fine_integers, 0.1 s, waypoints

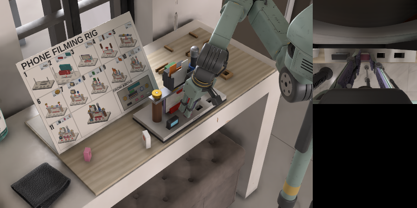R 481 197 72, 29 0 -96, 3 -100 0, 23. Base. Camera -235 953 1039, 56 -48 -68, -65 -76 0
48050,19732,7151,31065,431,4611,2315,0,0,0

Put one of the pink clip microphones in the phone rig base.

48049,19714,7013,31069,431,4630,1751,-35,34,1
